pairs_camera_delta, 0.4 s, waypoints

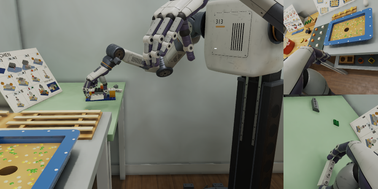R -215 3 1206, 1 96 27, -94 10 -33, 58, tips 15 9 124, 24 82 125, 6 83 125, -9 40 59, -21 40 54. L 59 -76 521, 1 96 27, 82 -16 55, 96, tips 15 12 123, 21 -106 124, 4 -106 125, -13 -107 122, -28 -104 102. Base. Camera 1150, -1 -96 -26

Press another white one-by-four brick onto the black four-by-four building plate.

R: position x=-6 y=-51 z=+77 rotation rx=-0.3 ry=+7.3 rz=+1.6 grip=-15 thumb thumb_x=+1 thumb_y=+19 thumb_z=-2 index index_x=-1 index_y=-11 index_z=-1 middle middle_x=+0 middle_y=-10 middle_z=-2 ring ring_x=-1 ring_y=+1 ring_z=-2 little little_x=+0 little_y=+2 little_z=-3 | L: position x=+0 y=+0 z=+0
